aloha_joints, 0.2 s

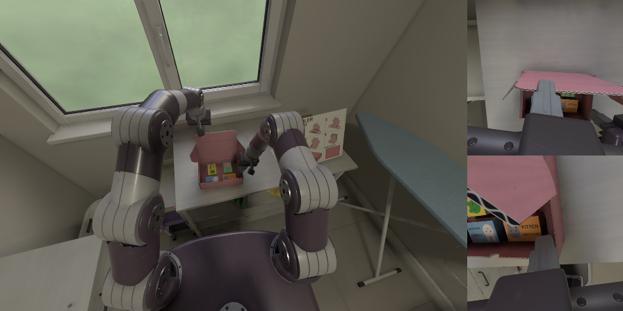R joints -1 37 33 82 38 26 -35, 498 -123 102, 10 28 -96, 3 -96 -28, 0. L joints -16 35 8 72 -6 43 13, 610 50 318, 36 -3 -93, -10 -99 -1, 0. Torso joints 722. Base. Camera 19 -11 841, 61 -9 -78, -14 -99 0
[-0.276, 0.615, 0.147, 1.264, -0.102, 0.752, 0.232, 0.00, -0.010, 0.653, 0.582, 1.428, 0.671, 0.461, -0.611, 0.00, 0.722, 0.000, 0.000, 0.000]

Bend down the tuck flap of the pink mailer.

[-0.275, 0.619, 0.145, 1.259, -0.102, 0.755, 0.231, 0.00, -0.010, 0.651, 0.582, 1.429, 0.671, 0.461, -0.611, 0.00, 0.722, 0.000, 0.000, 0.000]
